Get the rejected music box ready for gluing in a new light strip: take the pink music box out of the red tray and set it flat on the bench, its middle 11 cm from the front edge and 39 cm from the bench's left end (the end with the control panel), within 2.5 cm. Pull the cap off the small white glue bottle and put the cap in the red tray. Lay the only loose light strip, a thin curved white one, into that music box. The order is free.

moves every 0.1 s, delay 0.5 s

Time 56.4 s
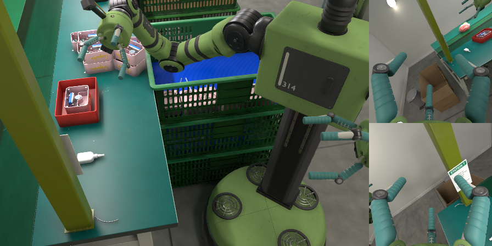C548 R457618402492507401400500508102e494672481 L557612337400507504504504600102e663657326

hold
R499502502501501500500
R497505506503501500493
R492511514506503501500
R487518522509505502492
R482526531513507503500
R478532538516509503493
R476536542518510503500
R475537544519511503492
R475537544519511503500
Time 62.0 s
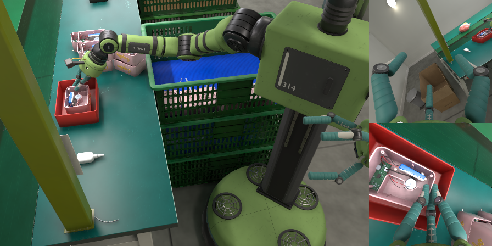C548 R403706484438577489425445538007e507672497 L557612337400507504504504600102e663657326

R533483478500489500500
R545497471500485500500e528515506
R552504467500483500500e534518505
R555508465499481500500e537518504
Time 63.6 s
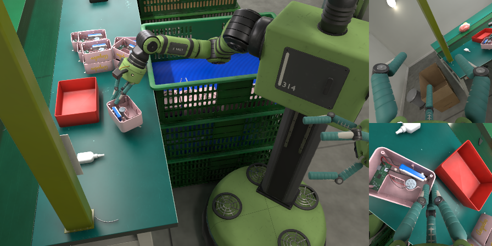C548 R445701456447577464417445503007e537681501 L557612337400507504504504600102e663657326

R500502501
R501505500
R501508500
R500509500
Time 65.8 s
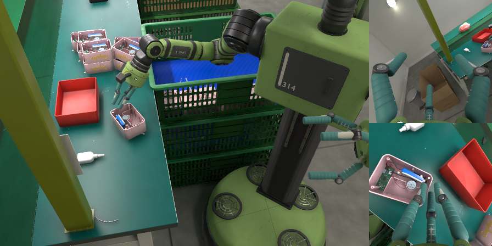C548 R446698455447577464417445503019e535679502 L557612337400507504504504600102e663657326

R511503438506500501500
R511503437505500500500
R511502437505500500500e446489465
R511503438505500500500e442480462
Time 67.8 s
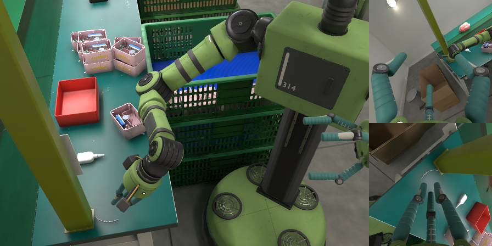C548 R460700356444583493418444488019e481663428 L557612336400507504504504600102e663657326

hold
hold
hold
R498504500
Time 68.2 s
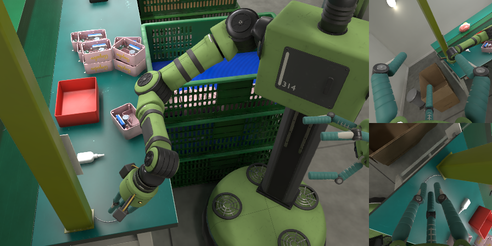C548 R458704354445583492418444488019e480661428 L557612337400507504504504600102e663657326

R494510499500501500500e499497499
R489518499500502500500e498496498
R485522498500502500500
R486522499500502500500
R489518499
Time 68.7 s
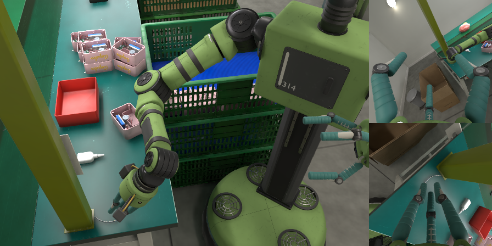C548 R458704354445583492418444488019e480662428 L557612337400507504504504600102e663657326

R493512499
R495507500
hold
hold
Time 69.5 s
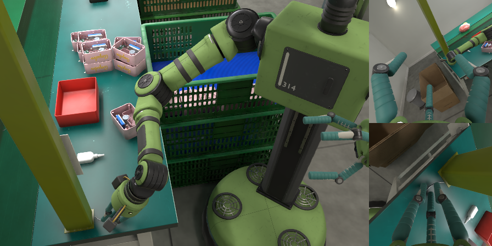C548 R452714354444583493418444490019e481662427 L557612337400507504504504600102e663657326

R501501500
hold
hold
hold
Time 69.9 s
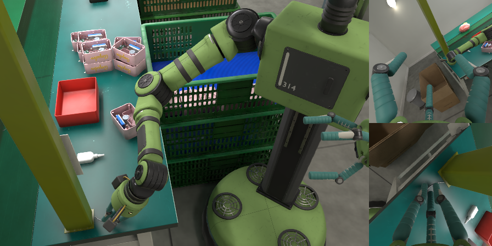C548 R452715354444583493418444490002e481662427 L557612337400507504504504600102e663657326

R500495502
R500489504
R500477507
R500469509
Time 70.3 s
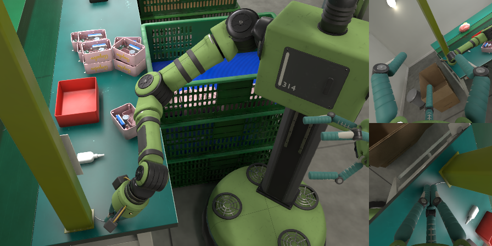C548 R452715354444583493418444490002e481662427 L557612337400507504504504600102e663657326

R500470508
R500478506
R500489503
hold
hold
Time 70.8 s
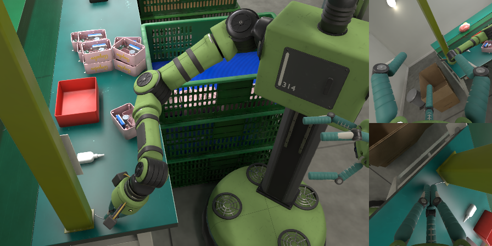C548 R452710355444583493418444490002e479660430 L557612337400507504504504600102e663657326

hold
R500499506500502499500
R500497513500504498500e495493508
R501494527501508497500e491488517
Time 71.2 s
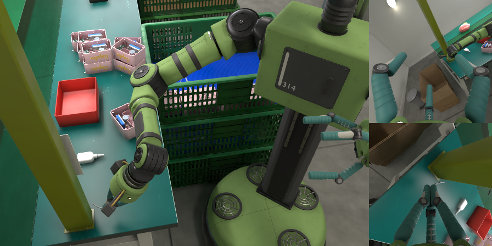C548 R452703358444583493418444490002e477658431 L557612337400507504504504600102e663657326

R502492540501511496500
R504489553502514494500
R505488561502516493500
R505487565502518492500
R505489567503519492500
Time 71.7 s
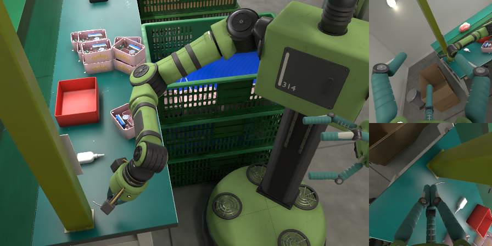C548 R452702360445584495417445493002e476656434 L557612337400507504504504600102e663657326

R505490567503519492500
R505493567503518492500
R505496567502518492500
R505498567502519492500
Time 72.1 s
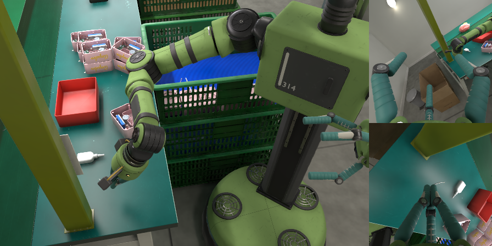C548 R454698379451587505413451507002e473652448 L557612337400507504504504600102e663657326

R506501567502519492500
R506502566503519492500
R506503565502518492500
R505503560502517493500
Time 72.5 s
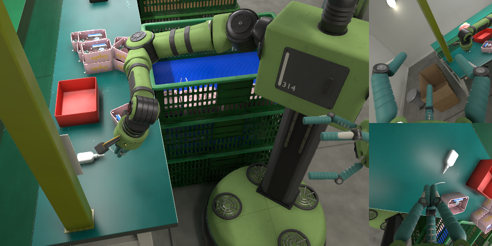C548 R456695403462591517413459525002e473644466 L557612337400507504505504600102e663657326

R504502546501513494500
R503502530501509496500
R501501515
R500501508501502499500
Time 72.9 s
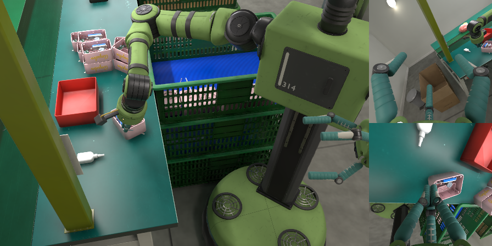C548 R458695427476593527417466545002e477631483 L557612337400507504505504600102e663657326

R500500503
hold
hold
hold
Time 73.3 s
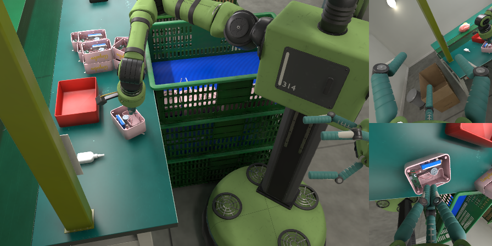C548 R459696443487594531423471557002e482620491 L557612337400507504504504600102e663657326

R500506501
R500513502
R500522504
R500527504500499500500
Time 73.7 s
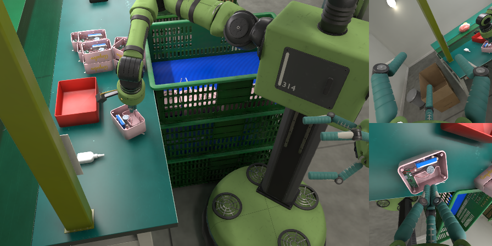C548 R459696445488594531423471557002e482620491 L557612337400507504504504600102e663657326

R500527503
R500523501
R500517500
R500512500499500500514
R500507500500500500506
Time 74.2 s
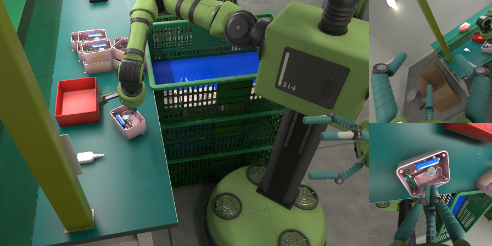C548 R459701445488594532423471557002e481622490 L557612337400507504504504600102e663657326

hold
hold
hold
hold
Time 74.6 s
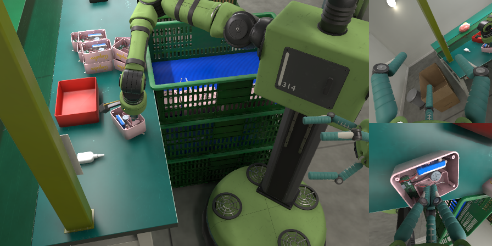C548 R459709446487594531423471557002e480624489 L557612337400507504504504600102e663657326

hold
hold
R500494500
R500488500
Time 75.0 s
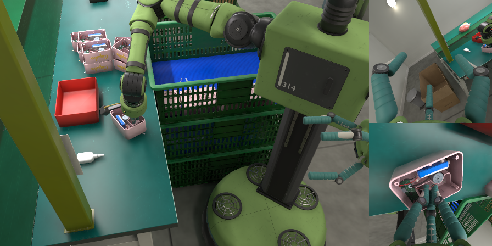C548 R459710446487594532423471557006e480625489 L557612337400507504504504600102e663657326

R500476500
R500468499500500501503
R497464496500497502500
R494468492499494503509
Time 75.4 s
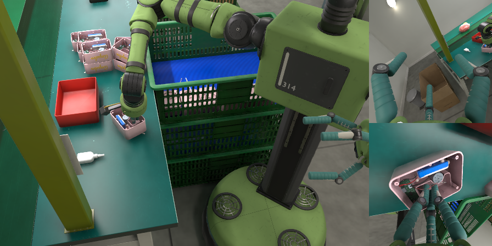C548 R459710446487594532423471557006e480625489 L557612337400507504504504600102e663657326

R489479486499489504500
R484490479499486507507
R481499475499483508500
R480502473499481509507
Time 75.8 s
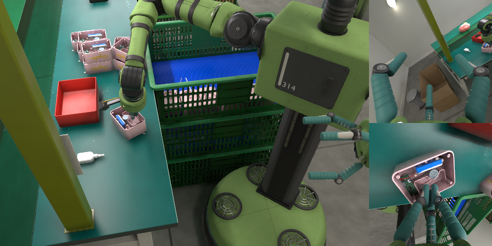C548 R459701446487594531423470556009e482620491 L557612337400507504504504600102e663657326

R480503473499481509500
R480502472498480510508
R480502473498481510500
R480501473498481509507
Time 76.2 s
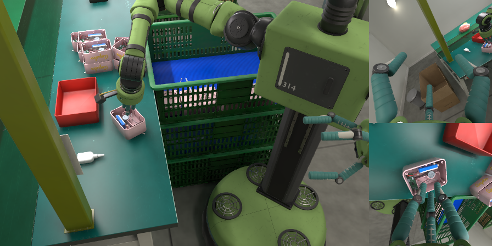C548 R455694440476593527418466546024e481622490 L557612337400507504504504600102e663657326

R480502472498481509500
R480502472498480510507
R481502472498480510500
R481502473498481509507
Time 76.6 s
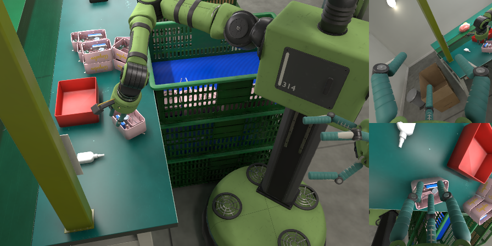C548 R448695430460590518414457526039e479627487 L557612337400507504504504600102e663657326

R481503474498482509500
R481505476499483508500
R483508483499488506500
R485511490
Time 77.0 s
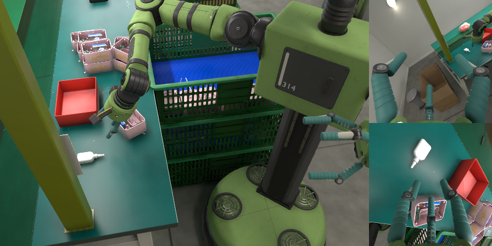C548 R440696420447585505415447505053e478630484 L557612337400507504504504600102e663657326

R490510497
R495506499
hold
hold
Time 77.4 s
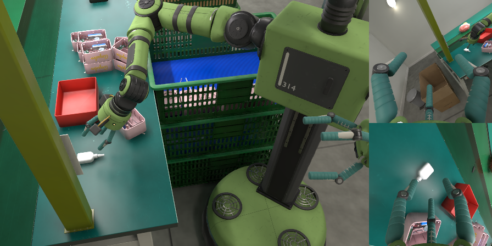C548 R433697411439579491422438488060e477634482 L557612337400507504504504600102e663657326

R500500500
hold
hold
R497504499
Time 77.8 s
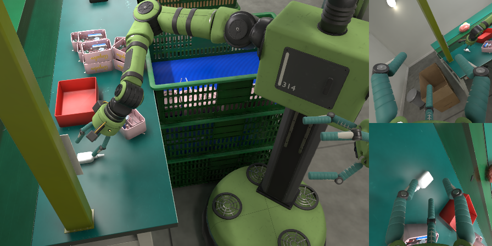C548 R430700409438578489424437486060e477636482 L557612337400507504504504600102e663657326

R494509499
R489518499500499500500
R486523498
R484524498
R485521497
R489515498
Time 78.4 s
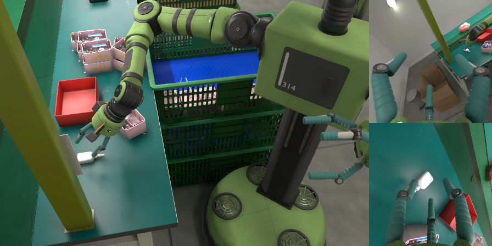C548 R429701409438578489424437486060e477636481 L557612337400507504504504600102e663657326

R493510498
hold
hold
R500500500
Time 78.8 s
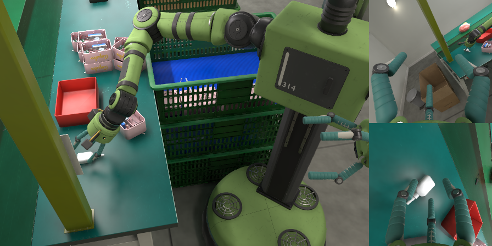C548 R424710408438578489424437486060e476641478 L557612337400507504504504600102e663657326

R500500500500500500479
hold
hold
hold
